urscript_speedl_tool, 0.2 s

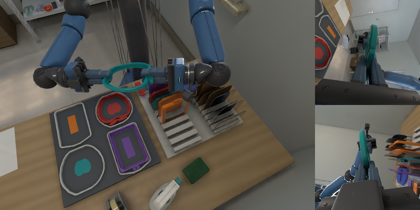R -170 440 355, 99 -11 -7, 8 94 -32, 12. L -40 425 347, -99 11 7, -8 -94 32, 13. Base. Camera 741, 0 87 49, 100 0 0

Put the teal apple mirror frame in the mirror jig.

speedl(in_tool([0.000, 0.000, 0.000, 0.00, 0.00, 0.00]), a=5) # right
rq_move(255) # right
speedl(in_tool([0.000, 0.000, 0.000, 0.00, 0.00, 0.00]), a=5) # left
rq_move(255) # left
set_base([0.000, 0.000, 0.00])
